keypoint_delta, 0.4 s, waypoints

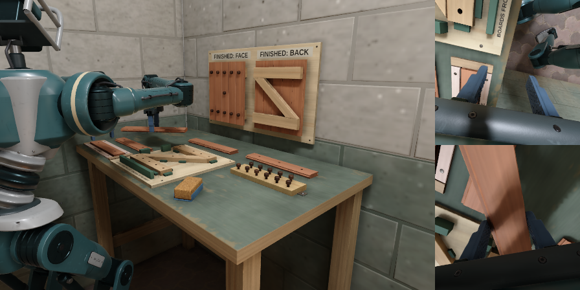R -293 264 1307, 0 100 0, 14 0 99, 55. L -442 246 1080, 0 100 1, -76 0 -65, 61. Base. Camera 361, 0 26 97, 100 1 0

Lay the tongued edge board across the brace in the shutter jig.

R546499424533500512466500487 L500500500 B500500500
